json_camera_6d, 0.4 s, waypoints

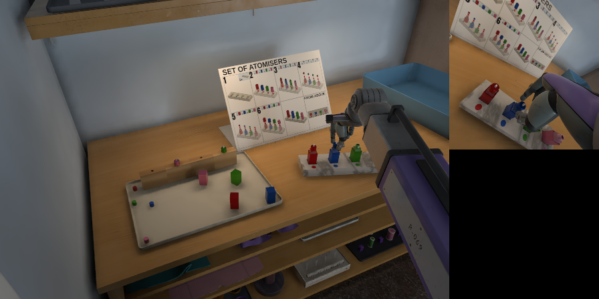R 351 -19 992, 5 82 58, -2 -58 82, 9, tips 12 30 122, 19 68 123, 6 39 89, -9 33 81, -18 34 71. Base. Camera 1466, -5 -82 -57
{"arm": {"position": [0.351, -0.019, 0.992], "rotation": [-0.998, 0.054, 0.012, -0.021, -0.576, 0.817], "gripper": 0.009, "thumb": [0.012, 0.030, 0.122], "index": [0.019, 0.068, 0.123], "middle": [0.006, 0.039, 0.089], "ring": [-0.009, 0.033, 0.081], "little": [-0.018, 0.034, 0.071]}, "base": [0.000, 0.000, 0.000]}

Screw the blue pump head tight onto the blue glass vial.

{"arm": {"position": [0.351, -0.018, 0.992], "rotation": [-0.998, 0.054, 0.012, -0.021, -0.576, 0.817], "gripper": 0.000, "thumb": [0.004, 0.041, 0.121], "index": [0.027, 0.057, 0.122], "middle": [0.006, 0.039, 0.089], "ring": [-0.009, 0.033, 0.081], "little": [-0.018, 0.033, 0.071]}, "base": [0.000, 0.000, 0.000]}
